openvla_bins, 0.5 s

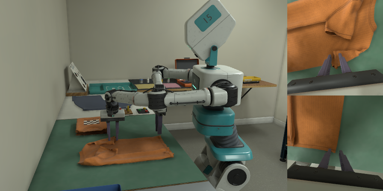R 91 215 1469, 0 97 25, -22 -24 95, 34. L -173 240 1361, -3 93 38, -99 3 -14, 31. Base. Camera 1416, 1 -97 -25

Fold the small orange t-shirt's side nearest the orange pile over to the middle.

128 147 132 128 128 128 68 127 145 132 128 128 128 62 128 128 128
